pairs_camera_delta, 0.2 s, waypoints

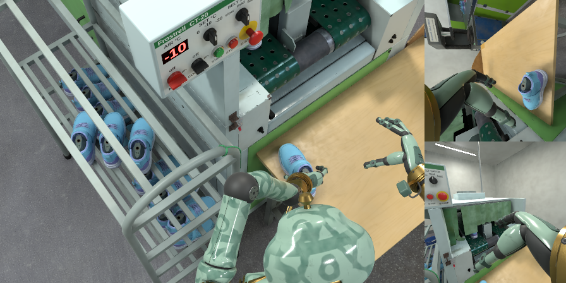R 342 3 1140, -67 -12 73, 33 -93 14, 81, tips 13 -10 103, 18 89 104, 3 90 105. L 251 91 1497, -20 -19 96, -97 17 -16, 80, tips 13 7 104, 18 -86 105, 3 -86 105. Camera 1623, -4 -45 -89

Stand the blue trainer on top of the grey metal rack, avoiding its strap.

R: position x=+0 y=+0 z=+0 rotation rx=+0.1 ry=+0.0 rz=-0.1 | L: position x=+27 y=-10 z=+3 rotation rx=+3.5 ry=+1.7 rz=-7.1 grip=-1 thumb thumb_x=+0 thumb_y=+0 thumb_z=+0 index index_x=+0 index_y=+0 index_z=+0
